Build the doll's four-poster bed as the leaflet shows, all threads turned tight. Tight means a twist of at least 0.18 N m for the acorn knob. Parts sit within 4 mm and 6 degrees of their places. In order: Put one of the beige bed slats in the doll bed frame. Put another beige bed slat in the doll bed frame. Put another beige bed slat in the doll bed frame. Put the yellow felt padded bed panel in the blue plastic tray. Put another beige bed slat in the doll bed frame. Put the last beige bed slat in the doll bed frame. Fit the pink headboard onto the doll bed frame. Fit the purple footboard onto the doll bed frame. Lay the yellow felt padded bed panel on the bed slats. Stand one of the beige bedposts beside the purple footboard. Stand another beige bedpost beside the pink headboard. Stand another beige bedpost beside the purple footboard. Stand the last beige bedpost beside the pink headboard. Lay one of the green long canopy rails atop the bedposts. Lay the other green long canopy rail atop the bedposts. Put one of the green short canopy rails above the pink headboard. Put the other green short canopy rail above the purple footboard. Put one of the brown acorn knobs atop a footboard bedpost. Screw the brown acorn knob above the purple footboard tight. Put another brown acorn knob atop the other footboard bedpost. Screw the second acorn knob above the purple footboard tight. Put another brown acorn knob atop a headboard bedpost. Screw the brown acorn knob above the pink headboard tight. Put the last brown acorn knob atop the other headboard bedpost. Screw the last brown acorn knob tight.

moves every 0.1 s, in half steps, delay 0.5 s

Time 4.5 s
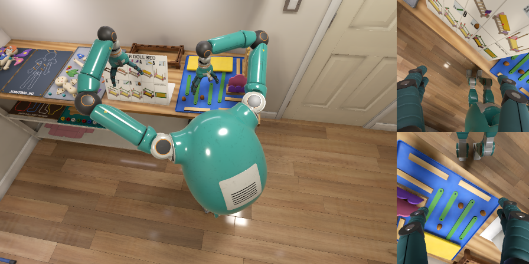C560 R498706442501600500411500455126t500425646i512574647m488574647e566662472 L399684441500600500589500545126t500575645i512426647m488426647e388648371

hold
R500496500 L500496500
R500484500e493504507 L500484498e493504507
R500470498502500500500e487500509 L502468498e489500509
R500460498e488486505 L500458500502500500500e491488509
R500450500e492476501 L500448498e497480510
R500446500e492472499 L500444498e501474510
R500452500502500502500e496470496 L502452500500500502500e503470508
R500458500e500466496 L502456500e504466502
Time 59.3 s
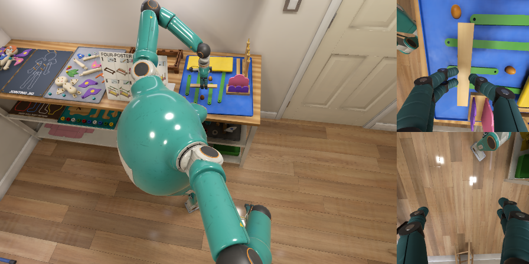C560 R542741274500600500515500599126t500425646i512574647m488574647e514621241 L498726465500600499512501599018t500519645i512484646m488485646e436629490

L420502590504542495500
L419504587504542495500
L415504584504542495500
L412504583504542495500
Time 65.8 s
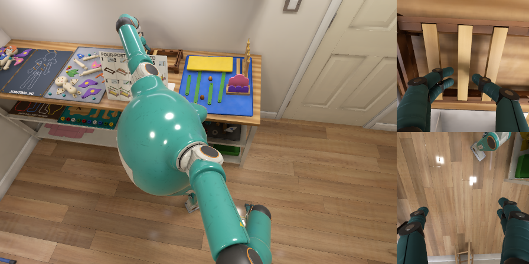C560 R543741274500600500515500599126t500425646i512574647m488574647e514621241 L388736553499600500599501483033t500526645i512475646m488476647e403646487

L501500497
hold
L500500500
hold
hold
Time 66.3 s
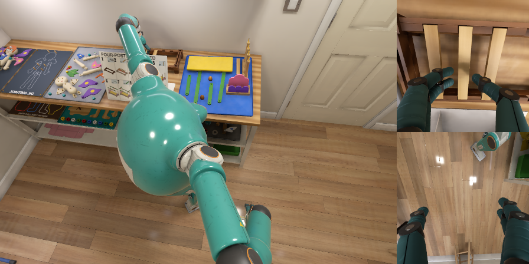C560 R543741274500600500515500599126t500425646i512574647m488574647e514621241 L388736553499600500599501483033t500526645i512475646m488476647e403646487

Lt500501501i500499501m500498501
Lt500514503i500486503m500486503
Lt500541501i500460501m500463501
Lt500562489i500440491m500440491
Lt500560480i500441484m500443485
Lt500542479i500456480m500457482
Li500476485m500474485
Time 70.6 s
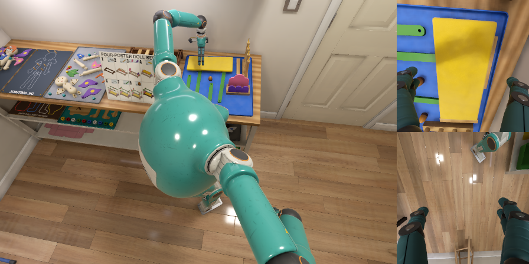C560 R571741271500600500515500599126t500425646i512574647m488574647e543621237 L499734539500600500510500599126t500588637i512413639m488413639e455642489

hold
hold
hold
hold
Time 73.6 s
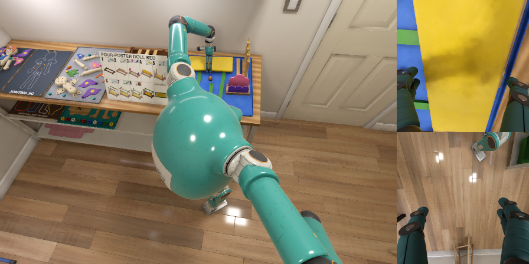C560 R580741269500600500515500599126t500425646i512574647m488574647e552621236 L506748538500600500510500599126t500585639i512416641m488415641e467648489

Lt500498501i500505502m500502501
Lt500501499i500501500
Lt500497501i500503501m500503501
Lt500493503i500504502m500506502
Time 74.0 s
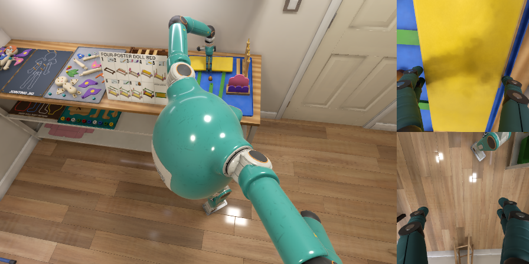C560 R580741269500600500515500599126t500425646i512574647m488574647e552621236 L506748538500600500510500599126t500580643i512422644m488422645e467648489

Lt500490504i500507503m500507503
hold
Lt500490504i500508503m500508503
Li500508503m500509503
Li500508503
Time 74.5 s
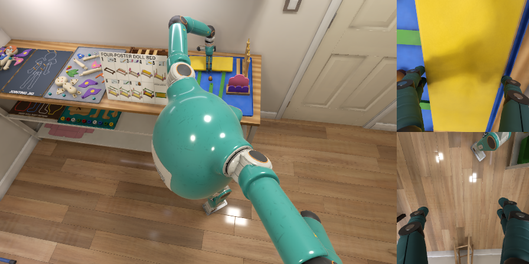C560 R580741269500600500515500599126t500425646i512574647m488574647e552621236 L506748538500600500510500599126t500578644i512425646m488425646e467648489

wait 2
L501474493t500490504i500508502m500508502
L500446482
L500422457
L501412432
L502412416
L502420409
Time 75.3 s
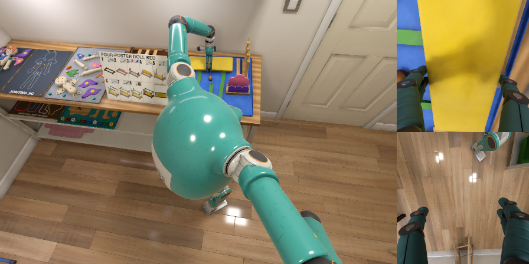C560 R580741269500600500515500599126t500425646i512574647m488574647e552621236 L506748537500600500510500599126t500575645i512428647m488428647e466647489

L503432411
L506446411t500492503m500506502
L512470406
L518490400
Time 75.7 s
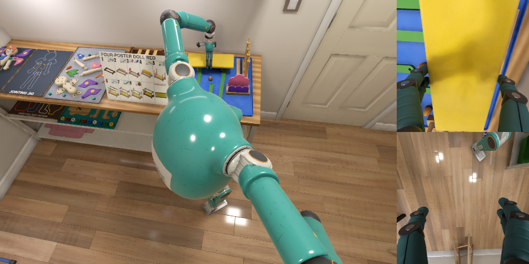C560 R580741270500600500515500599126t500425646i512574647m488574647e552621236 L506731527500600500510500599126t500573646i512430647m488430647e453636484

L526498394t500494502i500506501m500507502
L532500387
L538504386
L543508388498500501500e558494517
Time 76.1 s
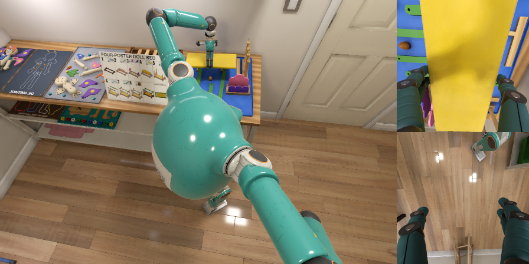C560 R580741270500600500515500599126t500425646i512574647m488574647e552621236 L508718507501600500510500600124t500572647i512431648m488431647e442633480

L549522394e579490522
L552538401500500500500
L552556408
L553564414
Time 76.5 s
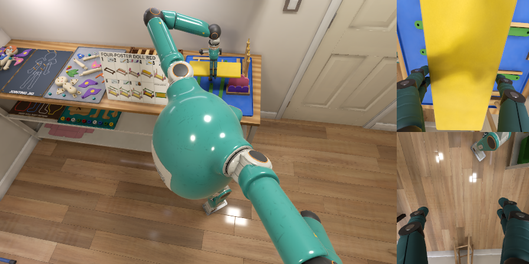C560 R580741270500600500515500599126t500425646i512574647m488574647e552621236 L514717483500600500510500600122t500571647i512432648m488432648e445633481

L554568421
L551570429e623538498
L536564452
L518552475
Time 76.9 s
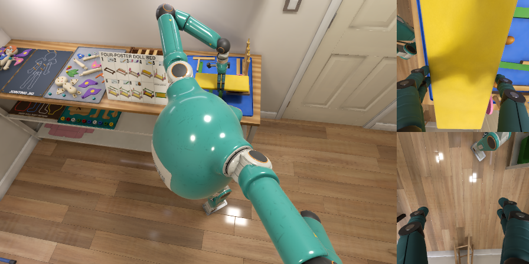C560 R580741269500600500515500599126t500425646i512574647m488574647e552621236 L525724461500600501510499599121t500570647i512433648m488433648e466633486

L507530492t500496501i500505501
Lm500505501
hold
L500498500t500495501m500505501
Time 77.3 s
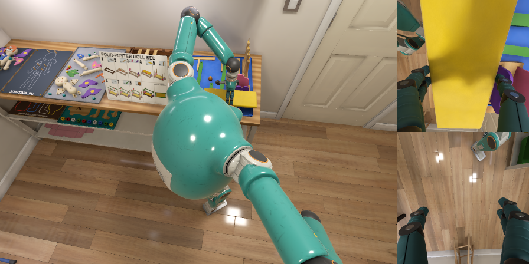C560 R580741269500600500515501599126t500425646i512574647m488574647e552621236 L536739444500600500510500599120t500570648i512433648m488433648e491641486

L500500500
L499506498
L501514497
L501520497
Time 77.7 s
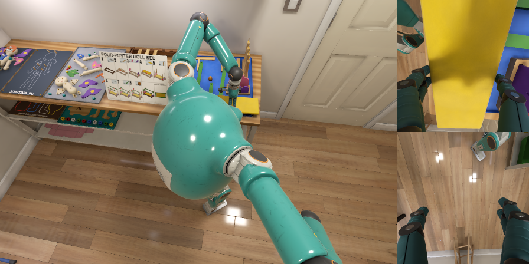C560 R580741270500600500515500599126t500425646i512574647m488574647e552621236 L538745442500600500510500599119t500570647i512434648m488434648e494644486

L501522497t500494501i500505501m500505501
L499514498
hold
Lt500494501i500506501m500506501
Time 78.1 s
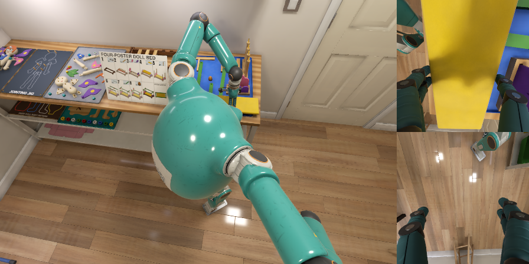C560 R580741270500600500515500599126t500425646i512574647m488574647e552621236 L537746442500600500510500599118t500570647i512434648m488434648e494645486

hold
Lt500495501i500504501m500504501
Lt500498500i500501500m500501500
L500498500t500501500i500498500m500498500
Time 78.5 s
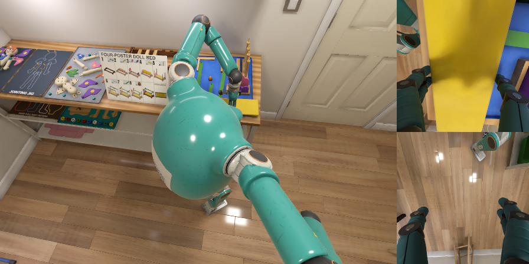C560 R580741270500600500515500599126t500425646i512574647m488574647e552621236 L538749442500600500510500599117t500569647i512435648m488435648e496647486

L500496500t500503500i500497500m500497500
Lt500504500i500496500m500496500
L500496500t500504500i500495500m500495500
L500496500t500511495i500487495m500487494
Lt500519489i500479489m500480488
L500498500i500482489
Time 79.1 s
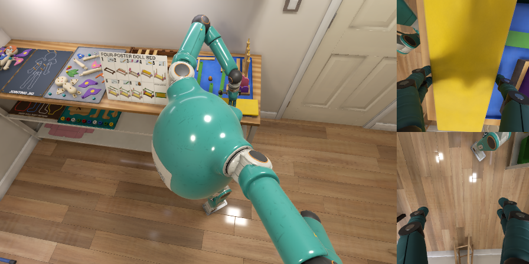C560 R580741270500600500515500599126t500425646i512574647m488574647e552621236 L538749442500600500510500599119t500570646i512434648m488434648e495647486

L500496500m500488492
Lm500494496
L500494500t500501499
L500486500i500499499
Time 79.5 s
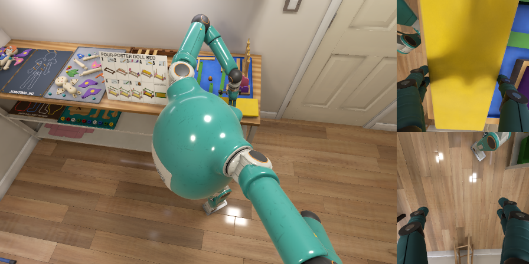C560 R580741269500600500515500599126t500425646i512574647m488574647e552621236 L538748442500600500510500599126t500581642i512422644m488422644e495647486

L500468500e492474497
L501452502i500499500
L500448504500498500500
L502454508499494503500
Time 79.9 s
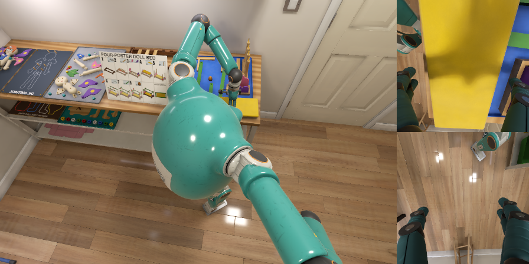C560 R580741269500600500515500599126t500425646i512574647m488574647e552621236 L537747442500600500510500599126t500592635i512411636m488410636e495646486

L507456521498488501500
L514456536500480500500
L519448553500472500500
L522436565500466500500
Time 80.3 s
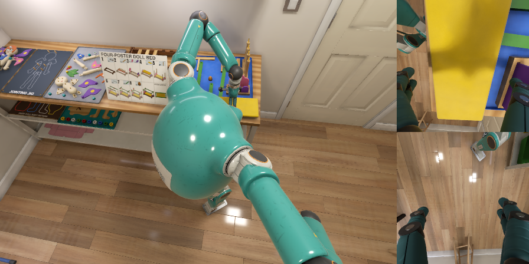C560 R580741270500600500515500599126t500425646i512574647m488574647e552621236 L538740442501600500510500599126t500592635i512410636m488410636e491640486

L520440561500468500500
L518452547501474502500e482476496
L509472527501484502500
L505490509
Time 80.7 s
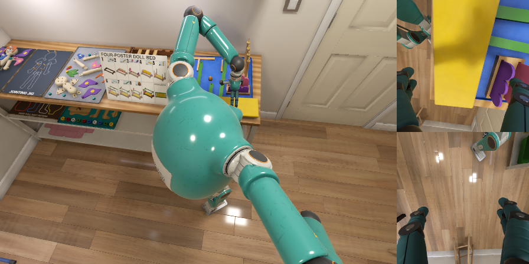C560 R580741270500600500515500599126t500425646i512574647m488574647e552621236 L540730448500600500498500600126t500592635i512409636m488410636e485635486

hold
hold
hold
B500501502
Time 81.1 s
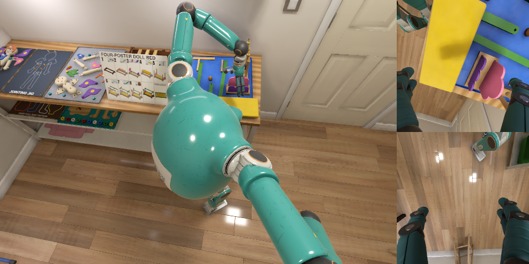C560 R580741269500600500515500599126t500425646i512574647m488574647e552621236 L544718460500600499477501597126t500592635i512409636m488410636e479630485

B500501504
B501501507
B502502510
B502503512
B502503514
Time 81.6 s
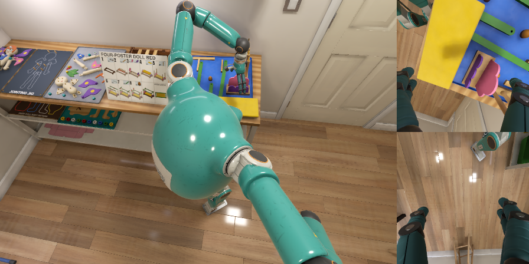C560 R580741270500600500515500599126t500425646i512574647m488574647e552621236 L544717460500600500476500597126t500592635i512409636m488410636e479630485

B502503515
B503503516
B503504517
B503504516
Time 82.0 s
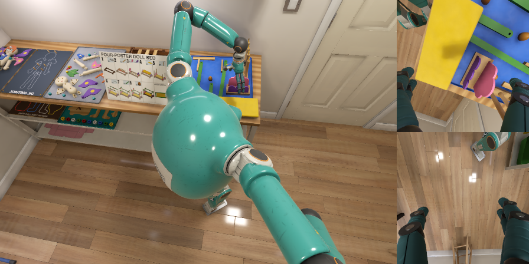C560 R582741272500600500513500599126t500425646i512574647m488574647e555621239 L541717462500600500473500596126t500592635i512409636m488410636e476630486

B502503515
B502502513
B502502512
B501502509
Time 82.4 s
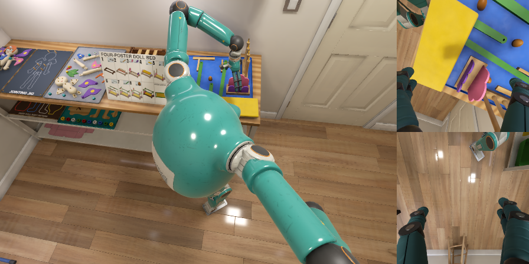C560 R586741278500600500508500600126t500425646i512574647m488574647e561621244 L536717466500600500469500595126t500592635i512409636m488410636e469630486

B501502506
B500501503
hold
hold
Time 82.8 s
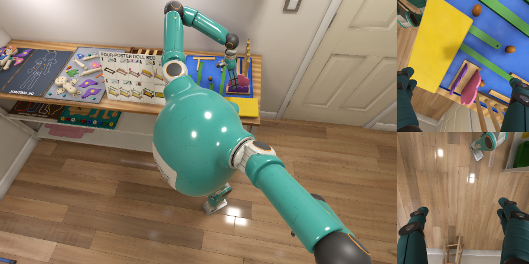C560 R589741284500600500504500600126t500425646i512574647m488574647e566621248 L531717469500600500465500594126t500592635i512409636m488410636e464630487

hold
hold
hold
hold
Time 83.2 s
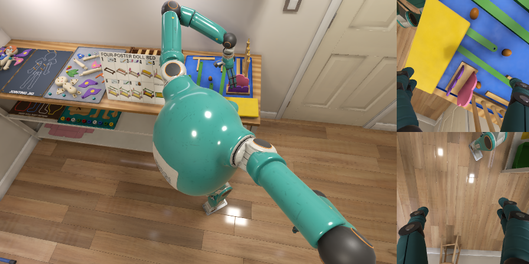C560 R590741286500600500502500600126t500425646i512574647m488574647e567621249 L529718471500600500463500593126t500592635i512409636m488410636e462630487

hold
hold
hold
hold
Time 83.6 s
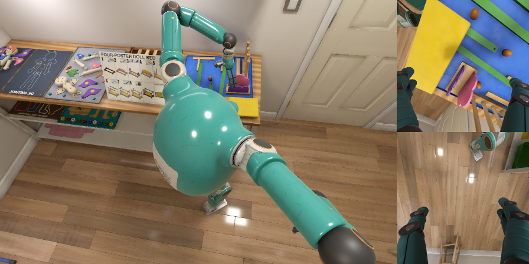C560 R590741286500600500502500600126t500425646i512574647m488574647e567621249 L529718470500600500463500593126t500592635i512409636m488410636e462630487

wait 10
L502494516500492500500
L503492537501480502500
L506496570501462502500
L507504597501448504500
L507514608501444504500
L509522607501444504500
L509532603501446504500
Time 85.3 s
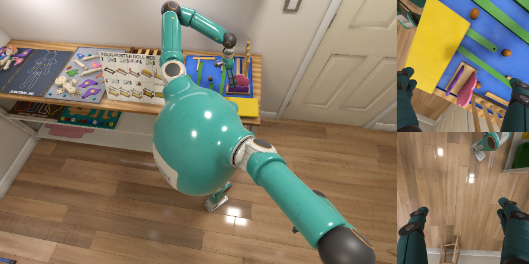C560 R590741286500600500502500600126t500425646i512574647m488574647e567621249 L530717473500600500459500591126t500592635i512409636m488410636e462630487

L508544599503448503500
L507556597505448502500
L507566597505448502500e555542506
L508572593503452503500
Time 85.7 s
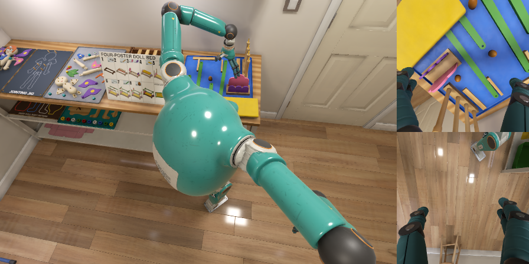C560 R590741286500600500502500600126t500425646i512574647m488574647e567621249 L531719496497600499425498566126t500592635i512409636m488410636e464633488

L506572583505458502500
L503564556504470501500
L503552531502484499500
L502530512502494499500
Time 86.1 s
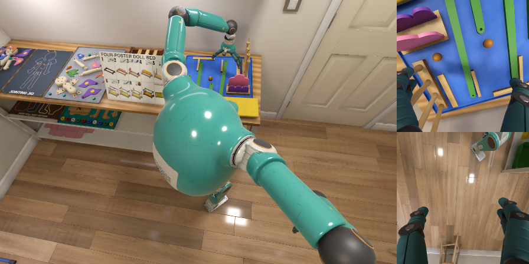C560 R590741286500600500502500600126t500425646i512574647m488574647e567621249 L532729515495600500407495536126t500592635i512409636m488410636e474641489

hold
hold
hold
L499510503
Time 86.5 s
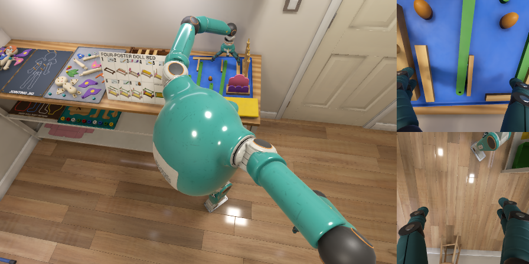C560 R590741286500600500502500600126t500425646i512574647m488574647e567621249 L533743530493600500401493510126t500592635i512409636m488410636e484654489

L499522503500502500500
L500526500
L500522500
L500518500
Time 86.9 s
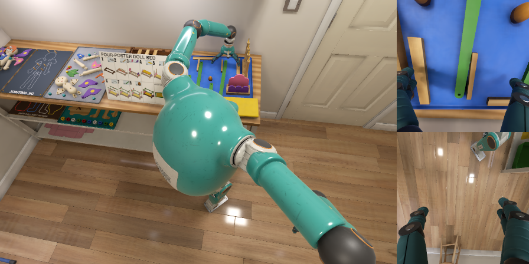C560 R590741286500600500502500600126t500425646i512574647m488574647e567621249 L533746531493600500401493508126t500592635i512409636m488410636e484654489

L500516500
L500514500
L500514500
L500514500
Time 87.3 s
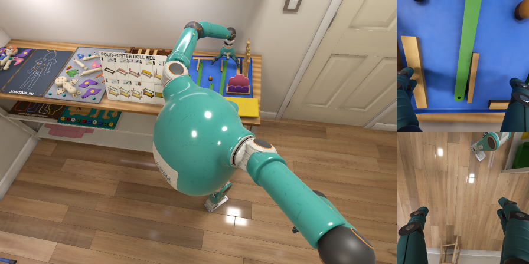C560 R590741286500600500502500600126t500425646i512574647m488574647e567621249 L533750531493600500401493509126t500592635i512409636m488410636e486658488

Li500502501m500501501
L499510498
hold
Li500503502m500502502
